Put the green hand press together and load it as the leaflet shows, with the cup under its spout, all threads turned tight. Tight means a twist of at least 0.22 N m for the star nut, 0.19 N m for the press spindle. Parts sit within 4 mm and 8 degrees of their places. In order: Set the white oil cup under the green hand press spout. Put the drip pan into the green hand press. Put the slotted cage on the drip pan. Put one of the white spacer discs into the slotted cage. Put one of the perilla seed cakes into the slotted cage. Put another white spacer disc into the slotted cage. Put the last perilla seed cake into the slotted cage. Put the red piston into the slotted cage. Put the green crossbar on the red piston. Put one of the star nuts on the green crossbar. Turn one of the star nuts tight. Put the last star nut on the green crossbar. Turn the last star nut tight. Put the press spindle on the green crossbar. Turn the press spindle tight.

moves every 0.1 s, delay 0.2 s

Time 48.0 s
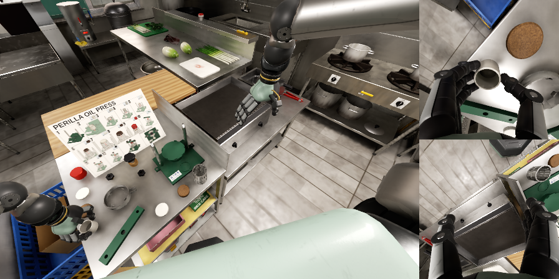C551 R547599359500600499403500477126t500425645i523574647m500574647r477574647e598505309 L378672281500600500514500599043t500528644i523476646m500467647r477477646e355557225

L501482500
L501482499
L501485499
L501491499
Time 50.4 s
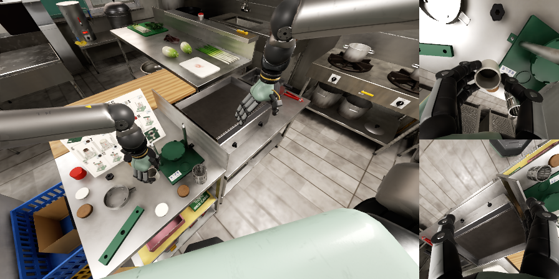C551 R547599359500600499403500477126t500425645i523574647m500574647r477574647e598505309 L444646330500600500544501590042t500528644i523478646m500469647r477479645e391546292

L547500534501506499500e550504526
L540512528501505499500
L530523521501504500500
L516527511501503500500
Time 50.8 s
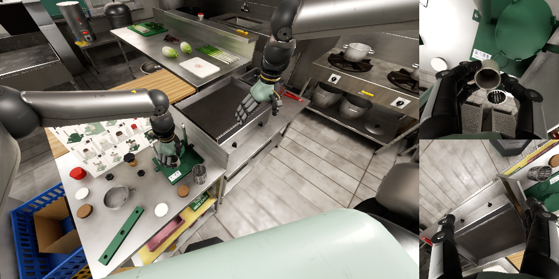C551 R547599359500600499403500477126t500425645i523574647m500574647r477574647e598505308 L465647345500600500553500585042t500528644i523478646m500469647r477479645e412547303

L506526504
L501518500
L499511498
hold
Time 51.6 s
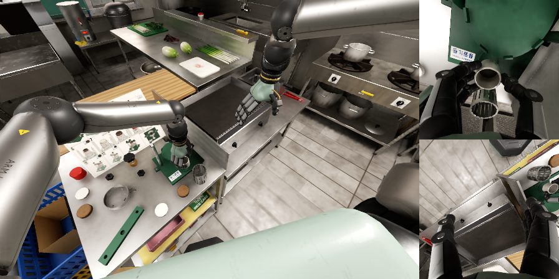C551 R547599359500600499403500477126t500425645i523574647m500574647r477574647e598505308 L470659349500600500555500584042t500528644i523478646m500469647r477479645e420555306

hold
L498499498
L497499498
L498499498
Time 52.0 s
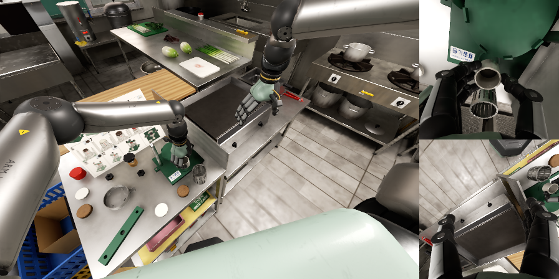C551 R547599359500600499403500477126t500425645i523574647m500574647r477574647e598505308 L469659349500600500555500584042t500528644i523478646m500469647r477478645e420555306

hold
hold
L498503500
L497507500
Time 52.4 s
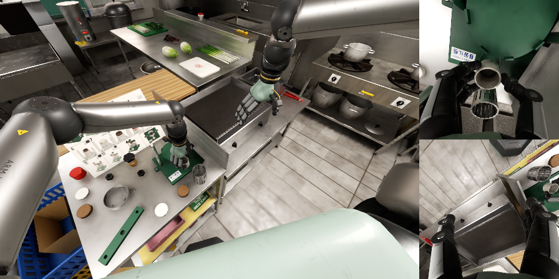C551 R547599359500600499403500477126t500425645i523574647m500574647r477574647e598505308 L469659349500600500555500584042t500528644i523478646m500469647r477478645e420555305

L496511501
L496513501500500500500
L498511500
L499508499
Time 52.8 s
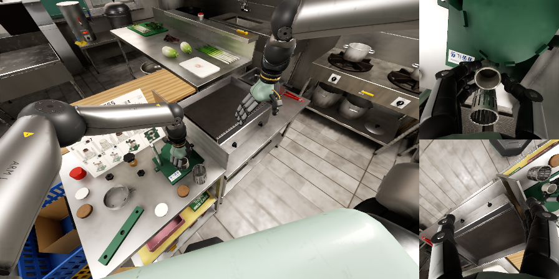C551 R547599359500600499403500477126t500425645i523574647m500574647r477574647e598505308 L468664350500600500555500584042t500528644i523478646m500469647r477478645e421558306

L499506499
L499505499
hold
hold
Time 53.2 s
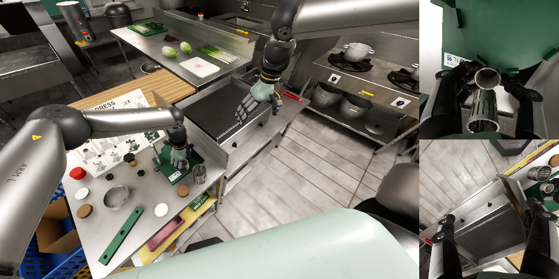C551 R547599359500600499403500477126t500425645i523574647m500574647r477574647e598505308 L468668350500600500555500584042t500528644i523478645m500469647r477478645e421560306

Lt500490497m500513497
L499500498500499500500t500497499i500501500m500504499r500501500
Lt500501500i500499500m500499500r500499500
hold
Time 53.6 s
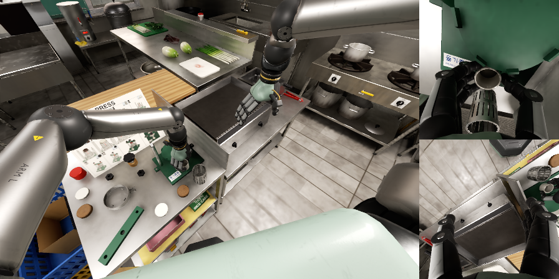C551 R547599359500600499403500477126t500425645i523574647m500574647r477574647e598505309 L468668350499600500554500584042t500529644i523478645m500469647r477479645e422560306

Li500498500m500499500r500498500
Lt500501500m500499500r500498500
Lt500503500i500496500m500497500r500496500
Lt500507500i500489501m500493500r500491501
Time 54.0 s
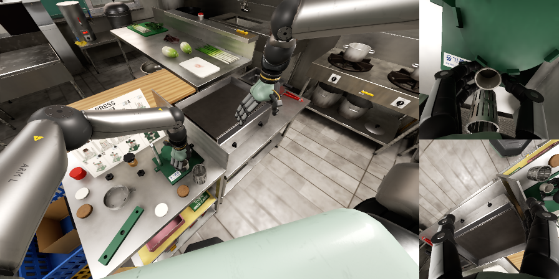C551 R547599359500600499403500477126t500425645i523574647m500574647r477574647e598505309 L468668350499600500554500584045t500530645i523476645m500467647r477477645e421560306

L499498499t500509500i500489501r500489501
L499492499t500506500i500491501m500496500r500490501
L499484497t500501500i500497500m500501499r500496500
L496471491t500502500i500496500m500499500r500495500
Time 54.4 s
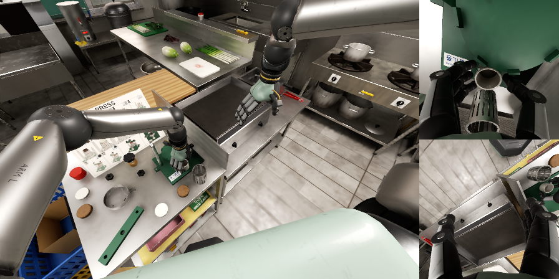C551 R547599359500600499403500477126t500425645i523574647m500574647r477574647e598505308 L468667350500600500554500584058t500537645i523466646m500461647r477467646e421559305

L492462482500498500500t500505500i500493500m500495500r500493500
L486464471500496500500t500509500i500490500m500491500r500490500
L483472464499495500500t500512500i500489500m500489500r500488500
L485482468499496500500t500513500i500488500m500488500r500488500
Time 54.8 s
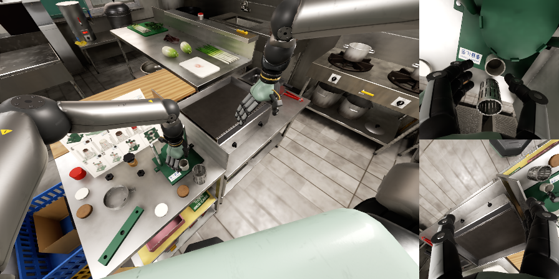C551 R547599359500600499403500477126t500425645i523574647m500574647r477574647e598505308 L464653342499600501552500586065t500541645i523460647m500458647r477460647e411551303

L486490473500496500500t500513500i500488500m500488500r500488500e480492490
L478494470499495500500t500513500i500488500m500488500r500488500
L466495465499493500500t500512500i500488500m500488500r500488500
L454501467500492500500t500513500i500488500m500488500r500488500
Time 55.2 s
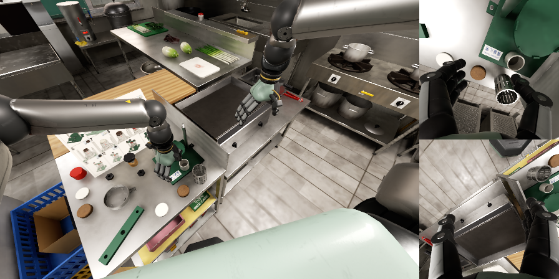C551 R547599359500600499403500477126t500425645i523574647m500574647r477574647e598505309 L457648329499600500545500589092t500554645i523447647m500444647r477446647e399547297

L444507472500491500500t500510501i500489500m500488500r500489500
L439512480499491500500t500510501i500490500r500490500
L438515486499492500500e464506462
L438517490500492500500t500506500e469506462
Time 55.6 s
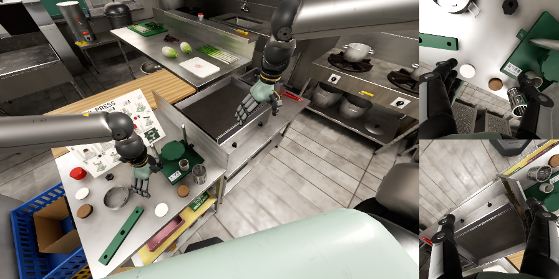C551 R547599359500600499403500477126t500425645i523574647m500574647r477574647e598505309 L434650318500600500533500594120t500567646i523432647m500429647r477432647e379549282

L439517490500492500500i500499500e472506462
L441518490500492500500t500502499e478505466
L447519490500493501500e484508473
L458518492500495501500e490510481
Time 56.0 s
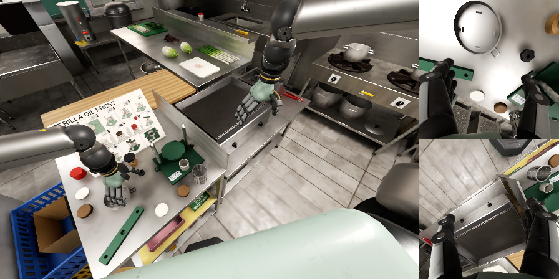C551 R547599359500600499403500477126t500425645i523574647m500574647r477574647e598505309 L407658314501600500521500598126t500572646i523429647m500428647r477429647e366551265

L474515495500496500500e495506489
L487512497
L496509498
L500503499
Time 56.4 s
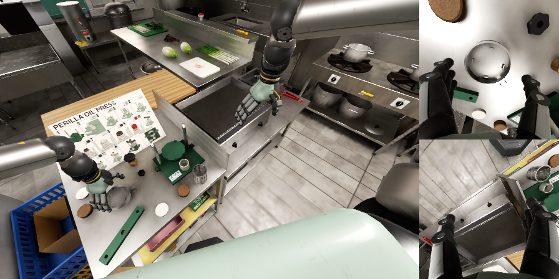C551 R547599359500600499403500477126t500425645i523574647m500574647r477574647e598505309 L394666312501600499515501599126t500572645i523429647m500428647r477429647e363554259

hold
hold
hold
hold
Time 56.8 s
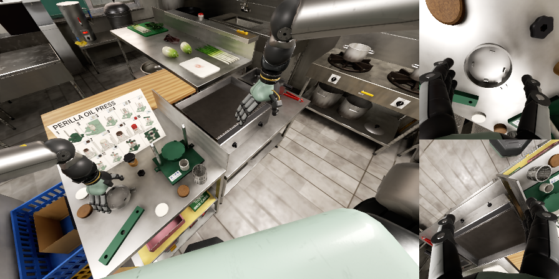C551 R547599359500600499403500477126t500425645i523574647m500574647r477574647e598505309 L394667312500600499515501599126t500572645i523429647m500428647r477429647e363555259

hold
L502499500
hold
hold
